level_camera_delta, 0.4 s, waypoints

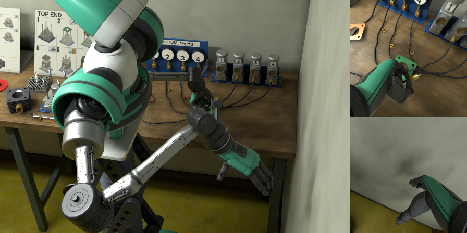R 138 960 881, 0 100 0, 97 0 -24, 96, tips 15 -12 123, 21 106 124, 4 106 125, -13 107 122, -28 104 102. L 109 1330 1642, 63 77 -9, 51 -51 -69, 0, tips 17 -36 106, 19 -53 107, 6 -45 63, -10 -42 57, -22 -42 51. Base. Camera 1382, -2 64 76, 100 4 0

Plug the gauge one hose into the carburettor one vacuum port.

R500500500 L519503559474458485500t504476484i506521483m500500500r500499499l500500500 B500500500
